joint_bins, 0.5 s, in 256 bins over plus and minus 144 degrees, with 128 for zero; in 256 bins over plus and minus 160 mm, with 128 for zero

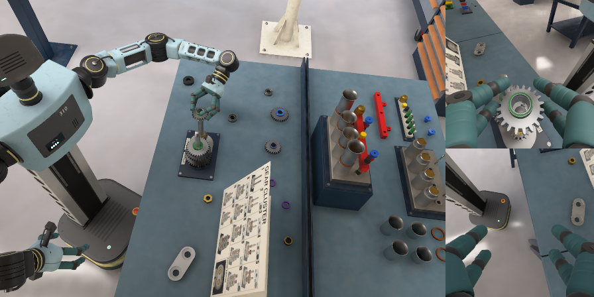R joints 81 71 -55 97 121 -106 26, 421 -288 1165, -10 50 -86, 98 19 0, 79, tips 19 -48 131, 19 48 131, -19 48 131, -19 -48 131. L joints 66 74 -58 71 142 -102 1, 452 354 1111, -8 -86 -50, -100 9 1, 27, tips 18 24 129, 19 -19 129, -19 -36 131, -19 38 131. Torso joints 732. Base. Camera 911 -341 2113, -25 49 -83, 87 49 3

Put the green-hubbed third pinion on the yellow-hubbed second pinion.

128 128 128 128 128 128 128 182 128 128 128 128 128 128 128 128 128 128 128 128 123 128 127 127 128 131 123 62 128 128 128 128 128 128 128 128 128 128 128 128 128 128 128 128
